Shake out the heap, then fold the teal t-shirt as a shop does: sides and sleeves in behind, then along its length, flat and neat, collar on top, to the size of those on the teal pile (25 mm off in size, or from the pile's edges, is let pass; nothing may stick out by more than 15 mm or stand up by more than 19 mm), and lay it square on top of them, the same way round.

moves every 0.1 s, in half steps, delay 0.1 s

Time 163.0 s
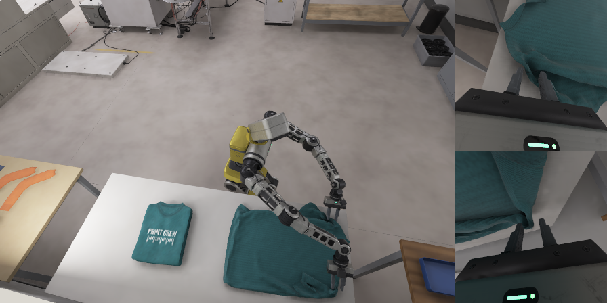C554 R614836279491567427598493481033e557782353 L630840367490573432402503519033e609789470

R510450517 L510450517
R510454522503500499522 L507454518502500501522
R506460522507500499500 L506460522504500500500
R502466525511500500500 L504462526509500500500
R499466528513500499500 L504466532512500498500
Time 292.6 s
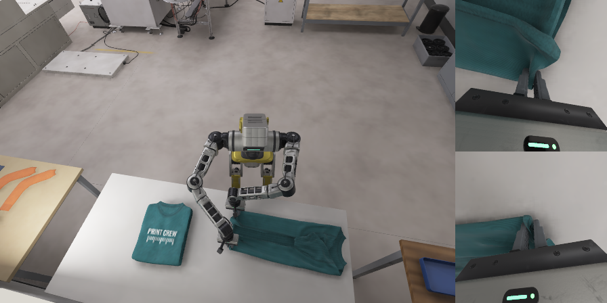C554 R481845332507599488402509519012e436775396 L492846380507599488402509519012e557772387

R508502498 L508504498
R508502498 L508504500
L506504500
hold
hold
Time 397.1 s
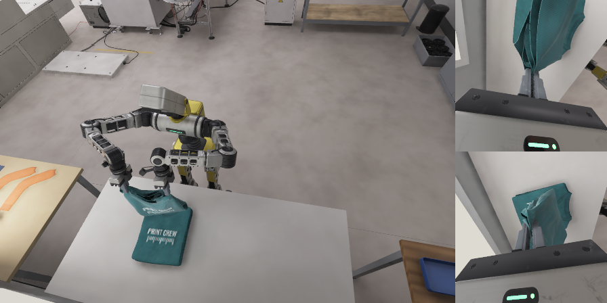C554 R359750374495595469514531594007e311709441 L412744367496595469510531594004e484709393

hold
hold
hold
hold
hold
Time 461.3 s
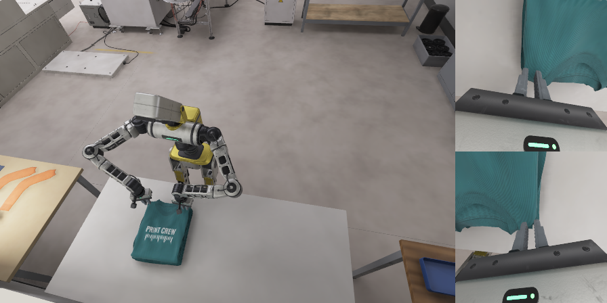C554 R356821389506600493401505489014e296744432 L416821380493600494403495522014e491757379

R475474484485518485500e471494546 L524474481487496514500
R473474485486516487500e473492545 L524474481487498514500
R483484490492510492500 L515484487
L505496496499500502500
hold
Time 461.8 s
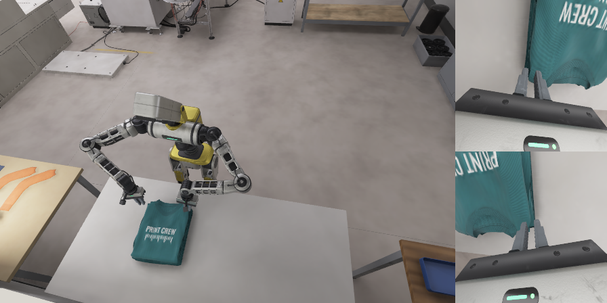C554 R351816386514598483401514499014e291742441 L421816376484598486403487521014e501754383

L500502500
hold
hold
R500502500
R501502502
hold
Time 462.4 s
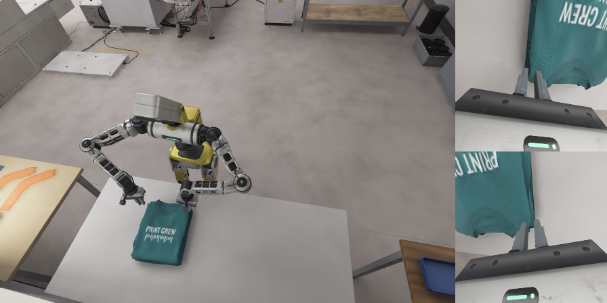C554 R351816386513598483401513499014e291743441 L421816376484598486403487521014e501754383

hold
hold
R532506510506504500493 L477506513506496498500
R564514519513508503500 L453514526512494497500
R572518521515510502500 L449518527515494496500
R562518520515510502500 L457518523515494496500
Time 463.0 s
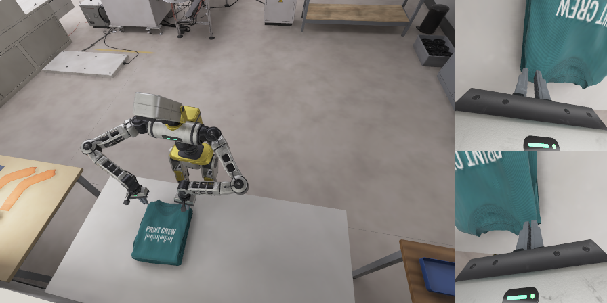C554 R358817388512598487401513502003e294744435 L416818379486598490402488518014e495756381

R547518518515510502500 L468518519513492496500
R531520514515508502500 L479520514513492496500
R515524508509506502500 L490524507e485508498
R505528505 L497528503e494506500
R501532502 L501530502
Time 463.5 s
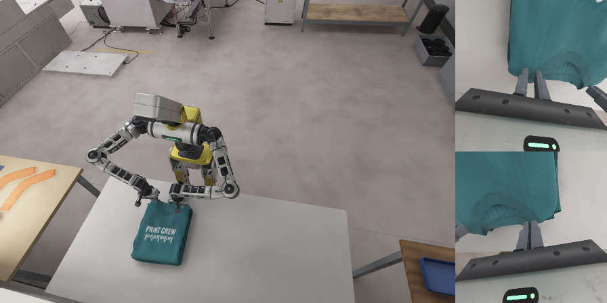C554 R369823392510600499401510512003e302748426 L408823383489599501401489511014e485761378

R501532502e502510499 L500530500
R498526501 L499524498
R498516501500500500497 L500516500
R500494500 L500494500
R500472500 L500474500
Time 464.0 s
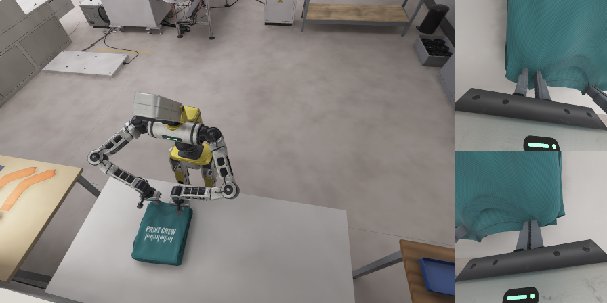C554 R369830393510600499401510512003e303751425 L408830383489599501401489511014e485763379

R500460500500500500506 L500464500
R499462496500500500514 L501462498
R495476481501500502500 L498474480501500498500
R491490459501500504500 L497490459500500494500
R488498449502500506500 L496498449
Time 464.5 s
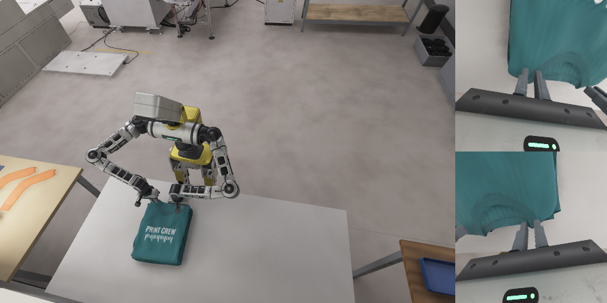C554 R368822391509600499401509512014e303747425 L408822382490599501401490511014e485759378

R487500447 L496498447499500496500
R487500446499500504500 L496498447499500496500
R485500446 L496500447499500496500
R487500446501500504500 L496500447499500496500
R487500447501500504500 L496498447
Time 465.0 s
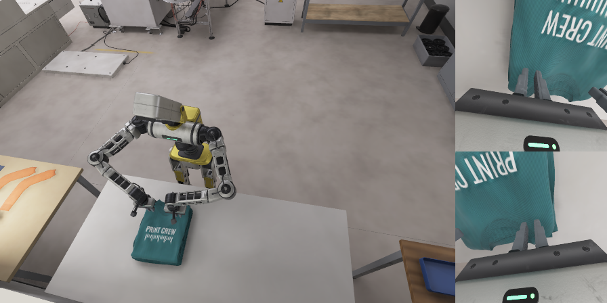C554 R365822377505600499401505512014e308747420 L407821368494600501401494511014e481758376

R487500447499500504500 L496498447499500498500
R485500448499500504500 L496500447499500496500
R487500447499500504500 L496500449498500494500
R489500453500500506500 L495500454498500494500
R492504473 L496504472
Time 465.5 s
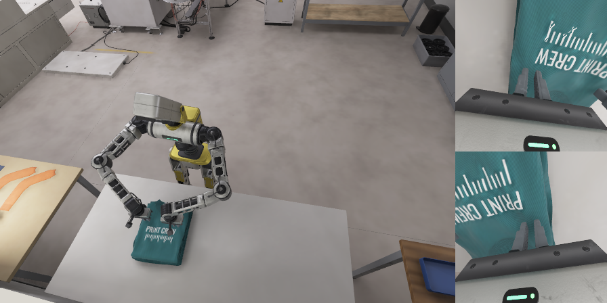C554 R361822362501600500401501512014e315747415 L406821353498600500401498511014e475756375

R497510490 L499510490
R498520499 L500518500
R500526500e504504499 L500526500
R500532500 L500532500
R500532500 L500532500
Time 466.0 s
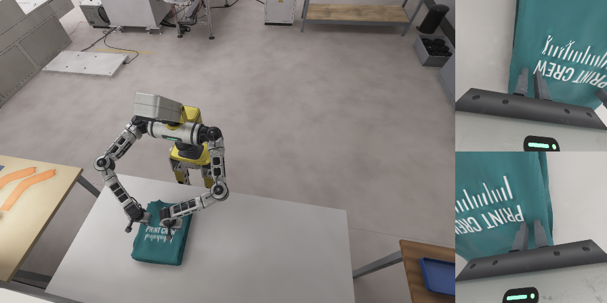C554 R361826359500600500401500512014e318749413 L405825350499600500401499511014e472758375

R500522500 L500522500
hold
hold
hold
hold
R500490500 L500488500
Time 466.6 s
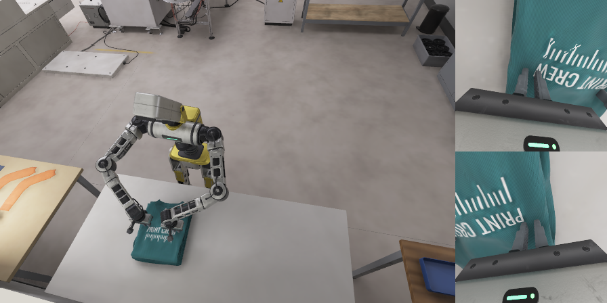C554 R361829358499600500401499512014e319751412 L405829350499600500401499511014e472760375

R499474498 L499474498
R499466496 L499468496
R498466492499498498500 L500470494
R493478477492498500500 L495480476492500500500
R489492460482500503500 L488492458485500500500
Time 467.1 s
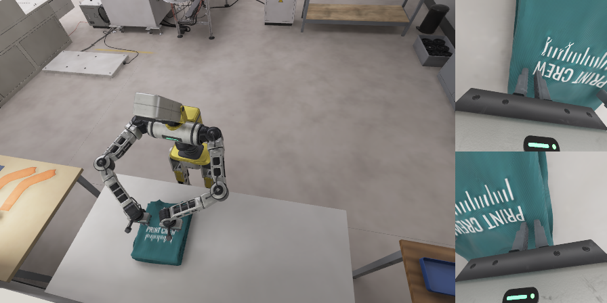C554 R360823357500600499401500511014e318747412 L405823348499600499401499511014e472756374

R490498449478500502500 L486498450482500501500
R490502451478500502500 L487500454482500503500
R494514471486500502500 L492512471
R497530490 L497528490496500501500
R499538498 L500536500
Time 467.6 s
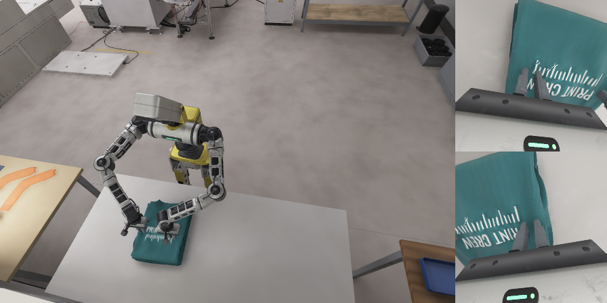C554 R358824347498599483401500511014e319749412 L402824338498599487401500511014e468757374

R500532500 L500530500
R501506502 L500506500
R499480502 L500480500
R498466501 L500466500
R499464496498500501500 L499466496498500501500
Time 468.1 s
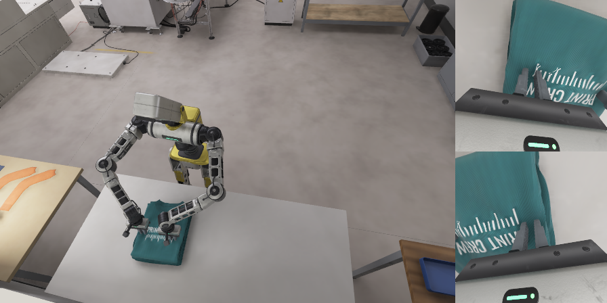C554 R358827347498599483401500511014e319750412 L402827338498599486401500511014e468758374

R497476476490500501500 L496480478492500500500
R494492456482500501500 L492492458486500502500
R492500448478500502500 L489498447482500503500
R492502450478500504500 L490502449482500503500
R493514469486500502500 L493514469
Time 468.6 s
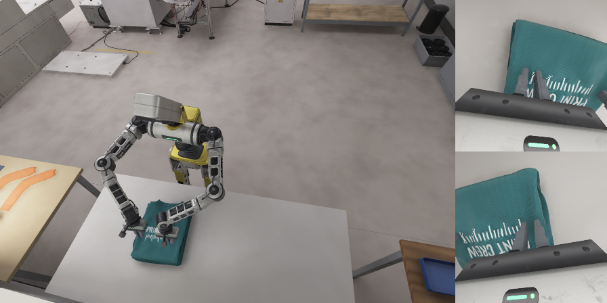C554 R357822339497596472401500511014e319748412 L401822330497597477401499511014e467756374

R497528488 L497528490
R499536498 L500534500
R502532501 L500530500
R501506502 L502506499
R500478500 L500478500
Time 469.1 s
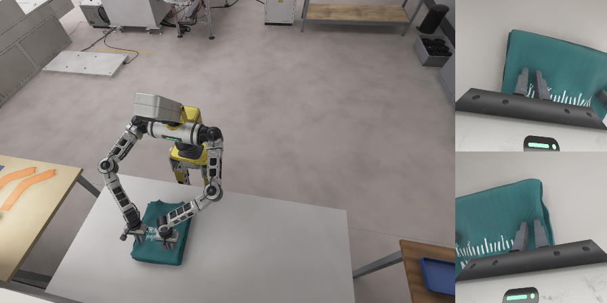C554 R356828335496594466401500511014e322752411 L400828326496596473401499511014e464759375

R498466501 L500466500e507476494
R499466496498500501500 L501468498498500499500
R498478478492500500500 L502480479490500501500
R492490458486500502500 L505492459482500503500
R492498448482500503500 L506500448478500502500
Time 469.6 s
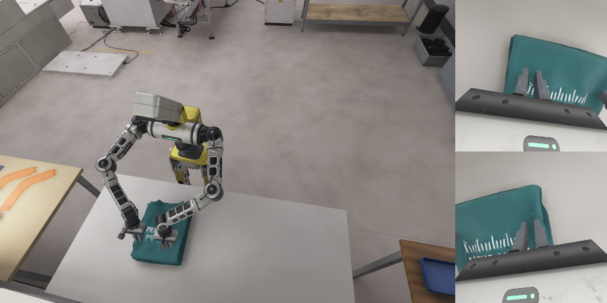C554 R356822333496593464401500511014e321749411 L400822325496595470401500512014e466755374

R493502452482500503500 L505502451478500502500
R494516473 L502514470486500502500
R497530490 L501528489
R499538498498500501500 L500536500
R500534500 L498530501
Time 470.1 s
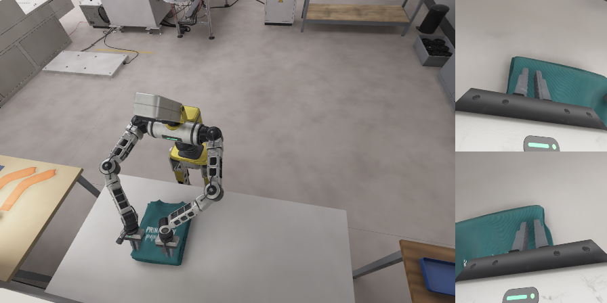C554 R354825324495589454401500511014e325752410 L402825315495590457401500512014e465757374

R501506502 L498506501
R500478500 L500478500
R500464500 L500464500
R499462496 L501466502
R495476481494500500500 L501480504502500499500
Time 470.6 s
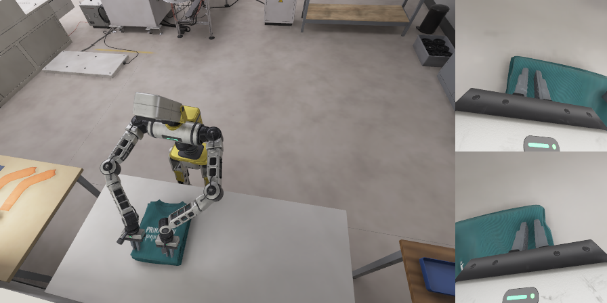C554 R354824324495588453401500511014e325752410 L401824315495590456401500512014e465757374

R490492463490500501500 L500492508504500499500
R488500456488500501500 L501500510504500499500
R489502460486500502500 L501498510504500501500
R493516475 L499500513506500500500
R497532490 L499498513
